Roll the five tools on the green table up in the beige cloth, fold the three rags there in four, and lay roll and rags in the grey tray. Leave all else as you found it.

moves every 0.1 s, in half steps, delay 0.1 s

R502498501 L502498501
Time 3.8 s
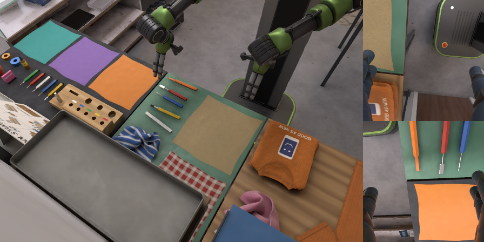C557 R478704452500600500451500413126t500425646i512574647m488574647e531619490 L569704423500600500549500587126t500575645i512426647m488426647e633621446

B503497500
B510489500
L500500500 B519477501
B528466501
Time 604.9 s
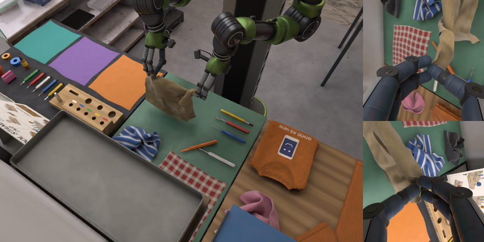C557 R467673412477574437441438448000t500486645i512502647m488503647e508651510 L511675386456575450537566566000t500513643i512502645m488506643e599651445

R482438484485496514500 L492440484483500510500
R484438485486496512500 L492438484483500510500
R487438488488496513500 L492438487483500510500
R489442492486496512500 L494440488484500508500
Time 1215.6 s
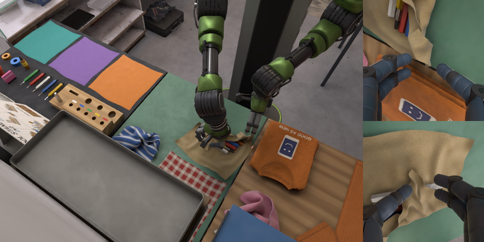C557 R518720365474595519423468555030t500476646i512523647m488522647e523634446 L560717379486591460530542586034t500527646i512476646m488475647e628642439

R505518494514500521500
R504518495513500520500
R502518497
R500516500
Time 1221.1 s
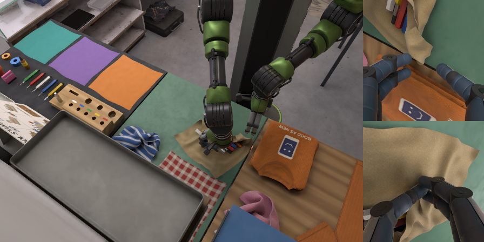C557 R517727367465590525426457552000t500497645i512501646m488503647e524632441 L560717379486591460530542586034t500527646i512476646m488475647e628642439

R494486508491500488500
R493486510490500487500
R490486513491500486500
R488488516491500486500
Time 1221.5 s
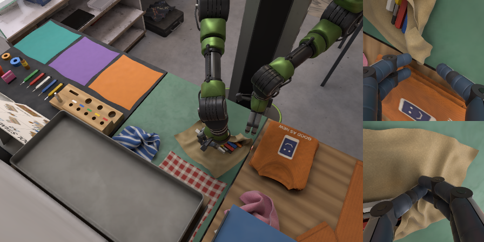C557 R516724368472594520424465554000t500497645i512501646m488503647e522635448 L560717379486591460530542586034t500527646i512476646m488475647e628642439

R486490515491500486500
R490494513
hold
R499498502498500499500
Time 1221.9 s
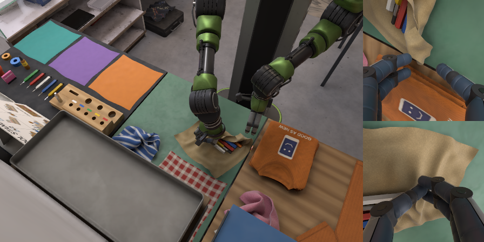C557 R514723370479596516421474556000t500497645i512501646m488503647e520637453 L560717379486591460530542586034t500527646i512476646m488475647e628642439

hold
hold
R495498506496500495500
R489498512493500492500
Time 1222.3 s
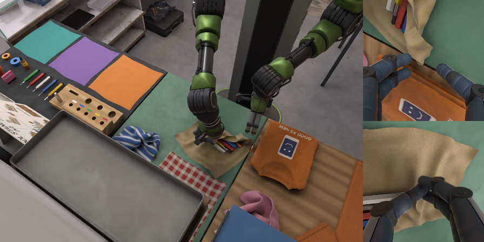C557 R514723370479597515421474556000t500497645i512501646m488503647e520637453 L560717379486591460530542586034t500527646i512476646m488475647e628642439

R484498515490500487500
R482496517490500487500
R482496514489500484500
R482498517491500486500
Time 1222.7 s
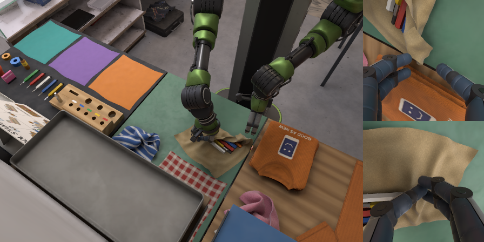C557 R511723372486599510420483557000t500497645i512501646m488503647e519639458 L560717379486591460530542586034t500527646i512476646m488475647e628642439

R482498514491500486500
R484498515490500487500
hold
hold
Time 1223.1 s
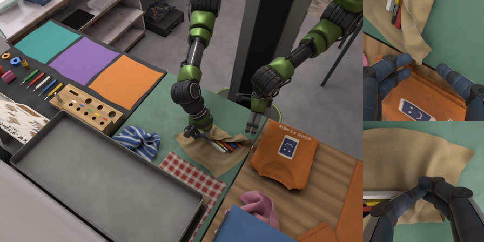C557 R509723374495600504419493558000t500497645i512501646m488503647e518640462 L560717379486591460530542586034t500527646i512476646m488475647e628642439

hold
hold
hold
hold
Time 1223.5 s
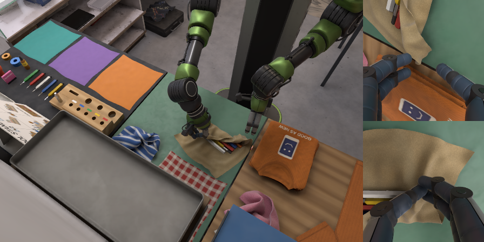C557 R508723374495600503419494558000t500497645i512501646m488503647e518640462 L560717379486591460530542586034t500527646i512476646m488475647e628642439

L489498502499490502500t500503500i500496501m500497500
R500498503 L480500500497480500500t500511500i500488501m500489500
L471500498494472501500t500510500i500489500
L471502498494472501500
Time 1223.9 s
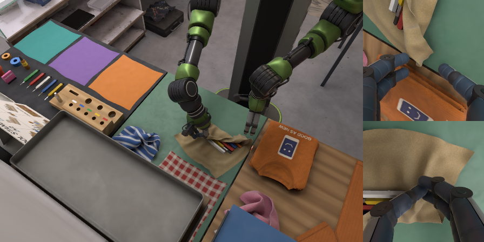C557 R508723374495600503419494558000t500497645i512501646m488503647e518640463 L557717378490590458522543587049t500534646i512467647m488468647e627643437

L474502498496472502500
L477502497497472500500
L481502498497470500500
L483504500497472500500
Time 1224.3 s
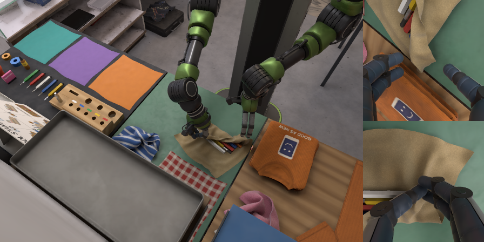C557 R508723374495600503419494558000t500497645i512501646m488503647e518640463 L553718378498589455507545589055t500537646i512464646m488465647e624643435

L486506499496472502500
L487506498494472501500
L491506498494470501500
L494506498496472499500
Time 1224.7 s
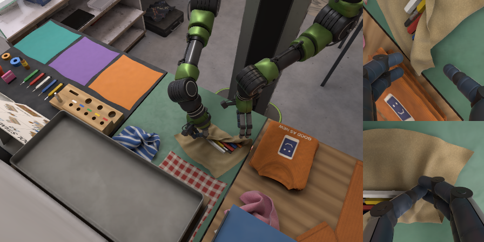C557 R508723374495600503419494558000t500497645i512501646m488503647e518640463 L551719377505588453491548587055t500537646i512464646m488465647e621643433

L497510498497474500500
L500516497497478500500
L502522497497480500500
L504526498497482500500
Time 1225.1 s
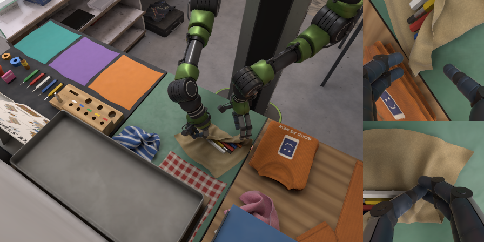C557 R508723374495600503419494558000t500497645i512501646m488503647e518640463 L551721377512587452480549585055t500537646i512464646m488465647e619643432

L505524496497482500500
L505520496499482502500
L506510495
L506504495500494500500
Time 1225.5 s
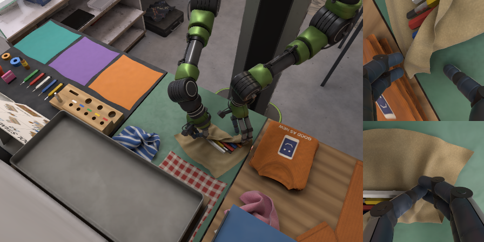C557 R508723374495600503419494558000t500497645i512501646m488503647e518640463 L552725376517587453471550581055t500537646i512464646m488465647e618643431

L507500490
L508500489t500501500
L508500486
L507502488
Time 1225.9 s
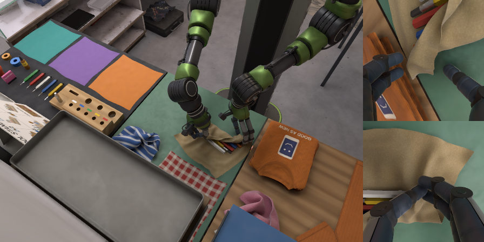C557 R508723374495600503419494558000t500497645i512501646m488503647e518640463 L553725374518587453469550581055t500536645i512464646m488465647e617643431

L506500485
L508500483t500502500
L509500482
L508500483
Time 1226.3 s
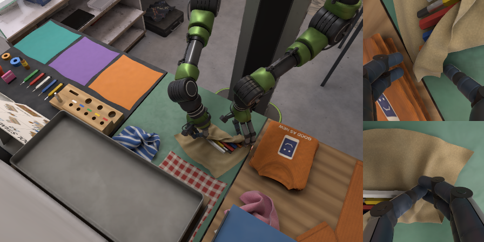C557 R508723374495600503419494558000t500497645i512501646m488503647e518640463 L554725371518587453469550581055t500537645i512464646m488465647e617643430

L507502488
hold
L501502498
hold
